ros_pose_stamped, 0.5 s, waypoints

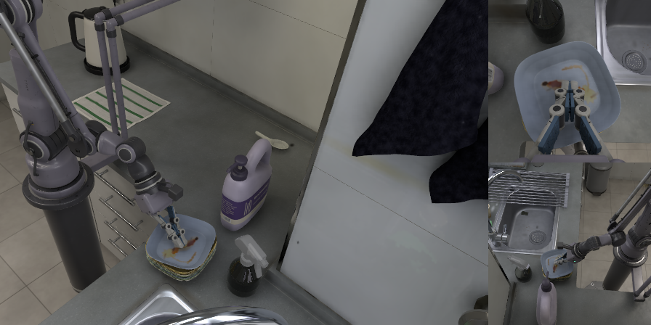R 351 85 74, 61 0 -79, 1 -100 0, 0. Camera 740 -285 819, -40 62 -67, 77 62 11
pose: {position: {x: 0.3506, y: 0.0846, z: 0.0740}, orientation: {x: 0.947, y: 0.004, z: 0.322, w: 0.001}}
gripper: {position: 0.0000}

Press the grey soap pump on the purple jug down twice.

pose: {position: {x: 0.3525, y: 0.0918, z: 0.0662}, orientation: {x: 0.947, y: 0.004, z: 0.320, w: 0.002}}
